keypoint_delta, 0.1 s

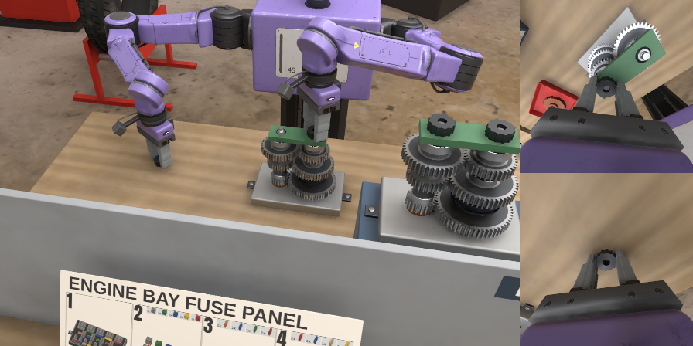R -267 848 1026, 0 100 0, -69 0 72, 35. L 112 671 905, 0 100 0, -43 0 91, 35. Base. Camera 1662, -1 66 75, 100 1 0

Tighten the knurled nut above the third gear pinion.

R500500500476500525523500475 L499500500516500469486501532 B500500500
